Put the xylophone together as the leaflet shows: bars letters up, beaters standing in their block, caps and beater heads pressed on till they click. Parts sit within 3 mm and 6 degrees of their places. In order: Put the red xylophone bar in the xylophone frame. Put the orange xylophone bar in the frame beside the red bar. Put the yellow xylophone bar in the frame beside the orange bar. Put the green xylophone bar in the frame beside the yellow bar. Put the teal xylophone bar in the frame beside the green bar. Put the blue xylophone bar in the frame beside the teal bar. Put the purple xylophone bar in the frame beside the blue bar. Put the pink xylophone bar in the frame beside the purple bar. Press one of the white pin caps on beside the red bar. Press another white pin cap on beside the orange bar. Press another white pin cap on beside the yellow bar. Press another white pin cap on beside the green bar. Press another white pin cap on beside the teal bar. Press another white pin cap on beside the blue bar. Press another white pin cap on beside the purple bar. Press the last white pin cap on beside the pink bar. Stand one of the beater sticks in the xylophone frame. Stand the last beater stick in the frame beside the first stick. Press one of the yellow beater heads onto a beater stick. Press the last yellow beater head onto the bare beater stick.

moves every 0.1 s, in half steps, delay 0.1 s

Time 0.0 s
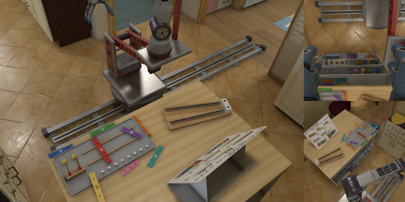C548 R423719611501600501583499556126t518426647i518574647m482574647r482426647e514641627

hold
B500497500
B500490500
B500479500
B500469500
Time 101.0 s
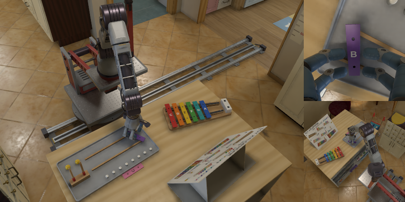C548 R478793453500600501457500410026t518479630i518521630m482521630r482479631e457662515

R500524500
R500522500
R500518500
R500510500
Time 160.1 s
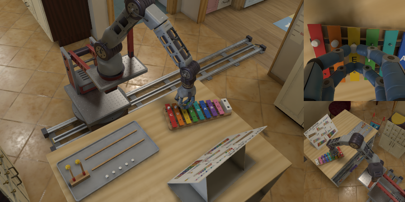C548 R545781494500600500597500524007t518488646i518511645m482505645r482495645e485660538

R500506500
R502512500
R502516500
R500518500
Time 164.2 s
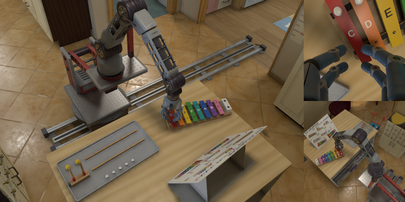C548 R521781469501600500592500460025t518480646i518520646m482520646r482480647e475660527

R421500416500590502500
R422500419500590500500
R422500419500590500500
R420500418500590500500
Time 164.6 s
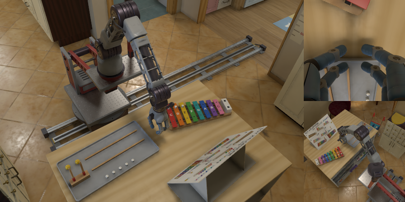C548 R504781451500600501546500411025t518480646i518520646m482520646r482480647e467663518

R419502416500590502500
R415500412498588502500
R415504412498582500500
R415508412500570500500
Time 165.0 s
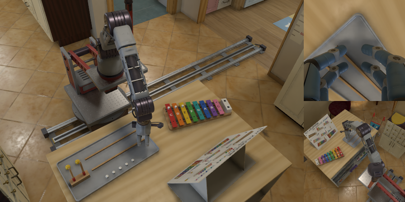C548 R486781432500600500482500402025t518480646i518520646m482520646r482480647e460668508

R428516423500552500500
R445524444498532500500
R468522467498514502500
R488512486500504502500
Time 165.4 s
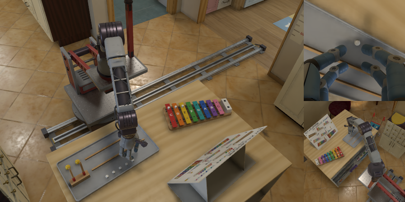C548 R474786419500600500456500410025t518480646i518520646m482520646r482480647e455675499

hold
hold
R500500500
R500506500
R500514502t500505499i500492498m500493498r500508498
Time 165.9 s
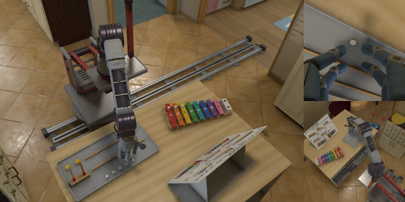C548 R473787419500600500456500410024t518480646i518520646m482520646r482480646e455676498

R502522502t500501500i500499500m500499500r500501500
R502528502t500503499i500496499m500496499r500505499
R500530502t500509497i500488496m500487496r500513496
R500528502t500501500i500499500m500499500r500501500
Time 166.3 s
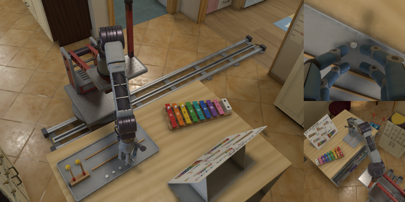C548 R474792419500600500456500410008t518487644i518511644m482511644r482490644e455678496

R500524500t500497502i500504502m500504502r500495502
R500522500i500508503m500508503
R500516500
Rr500498500
